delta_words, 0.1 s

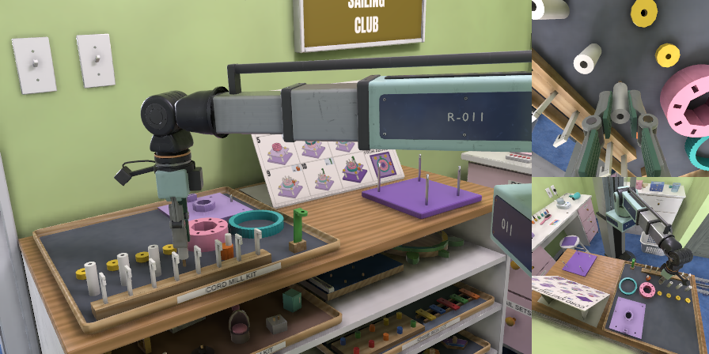R -173 357 860, 0 100 0, 2 0 100, 16. Base. Camera 421, -1 28 96, 100 5 0

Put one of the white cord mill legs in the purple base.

R right 10 up 50 away 6 tipaway 0 close 16 B500500500
